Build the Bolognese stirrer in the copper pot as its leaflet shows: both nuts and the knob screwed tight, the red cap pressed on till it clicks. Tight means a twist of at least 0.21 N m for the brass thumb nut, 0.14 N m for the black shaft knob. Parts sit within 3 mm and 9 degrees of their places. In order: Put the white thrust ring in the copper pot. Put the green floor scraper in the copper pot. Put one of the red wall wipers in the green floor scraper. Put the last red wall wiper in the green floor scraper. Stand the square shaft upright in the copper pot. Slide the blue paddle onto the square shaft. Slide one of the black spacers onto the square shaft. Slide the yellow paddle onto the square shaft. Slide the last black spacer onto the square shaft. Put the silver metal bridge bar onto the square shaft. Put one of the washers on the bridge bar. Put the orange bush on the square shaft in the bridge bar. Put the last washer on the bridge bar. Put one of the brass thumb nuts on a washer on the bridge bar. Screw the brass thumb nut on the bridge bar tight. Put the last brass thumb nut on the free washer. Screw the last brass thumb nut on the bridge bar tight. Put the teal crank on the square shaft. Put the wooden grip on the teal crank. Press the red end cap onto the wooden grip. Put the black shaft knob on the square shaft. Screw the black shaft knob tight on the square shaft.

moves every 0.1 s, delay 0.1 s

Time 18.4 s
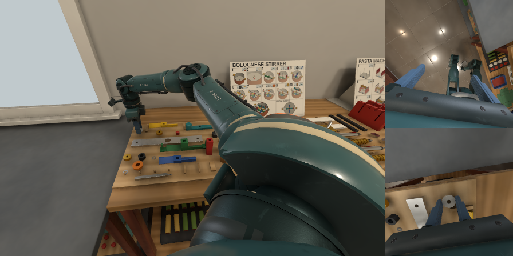C537 R437606386500600500482500598031e502537350 L409547212500600499557500582110e399519144 E444536

R505455496e509476499
R505455496e508480499
R504460496e506483498
R504468496
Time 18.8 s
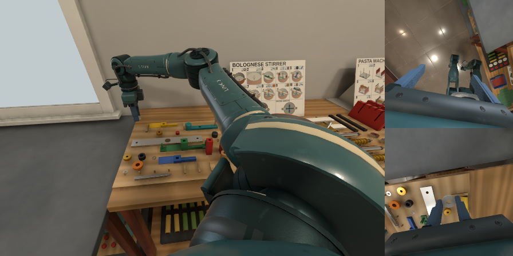C536 R439587385500600500482500598031e506528350 L409547213500600499557500582110e399519144 E444536

R504478497
R503485498
hold
R500498500
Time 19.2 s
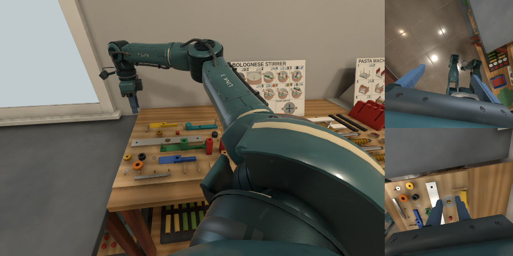C536 R440578384500600500482500598031e507524350 L409547212500600499557500582110e399519144 E444536

R500500500
hold
hold
R500495500e500495500 L500495500e500495500
R500486500e500486500 L500486500e500486500
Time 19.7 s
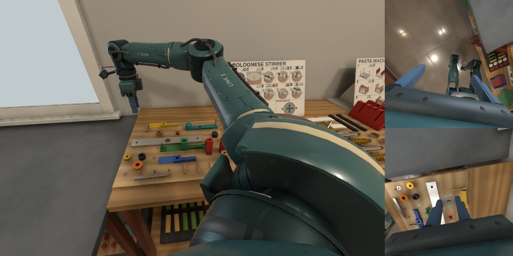C536 R440578384500600500482500598031e508523350 L409547212500600499557500582110e399519144 E444536

R500479500e500479500 L500479500e500479500
R500478500e500478500 L500479500e500478500
R500483500e500482500 L500483500e500482500
R500491500e500489500 L500490500e500489500
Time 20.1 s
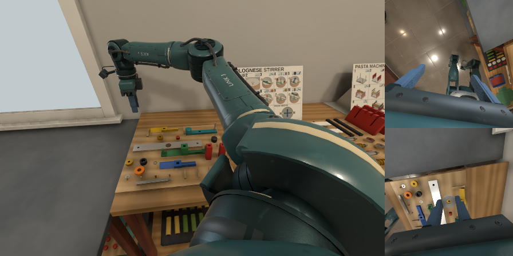C536 R440578384500600500482500598031e508524350 L409547213500600499557500582110e399520144 E444536

hold
R500500500
hold
hold
B500500498
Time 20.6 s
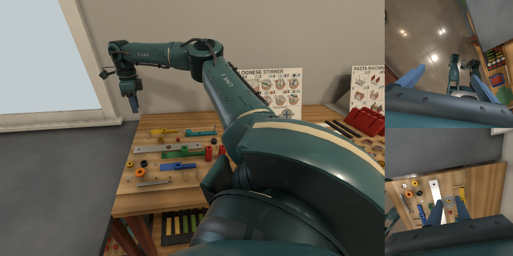C536 R440578384500600500482500598031e508523350 L409547213500600499557500582110e399519144 E444536

B500501490
B500502476
B501502461
B502503447
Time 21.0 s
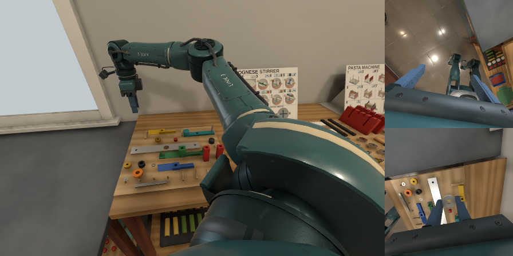C536 R440578384500600500482500598031e508523350 L409547213500600499557500582110e399519144 E444536

B502503437
B502504430
B503504427
B503504427
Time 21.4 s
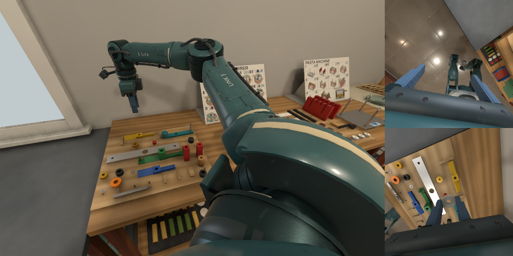C536 R440578384500600500482500598031e508523350 L409547213500600499557500582110e399519144 E444536

B502504430
B502504436
B502503446
B501502459
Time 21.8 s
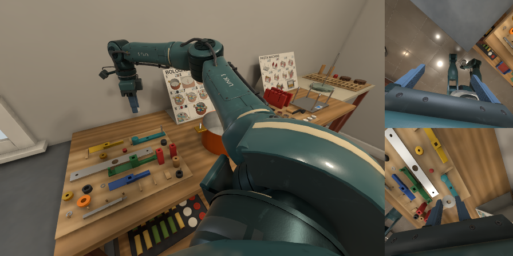C537 R440578384500600500482500598031e508523349 L409547213500600499557500582110e399519144 E444536

B501501474
B500501488
B500501491
B500501480
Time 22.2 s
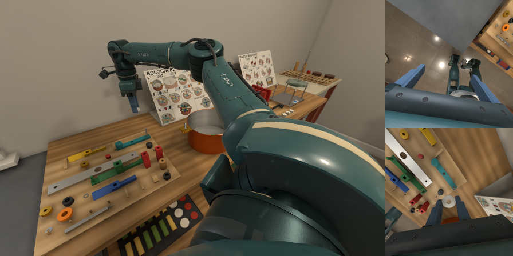C537 R440578384500600500482500598031e508523349 L409547212500600499557501582110e399519144 E444536

B500502464
B500503449
B500504438
B501505430
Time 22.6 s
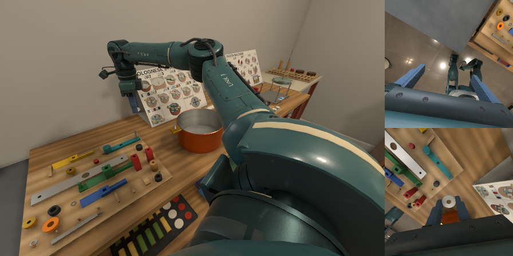C537 R440578384500600500482500598031e508523349 L409547213500600499557500582110e399519144 E444536

B501505426
B500505426
B500504429
B500504435
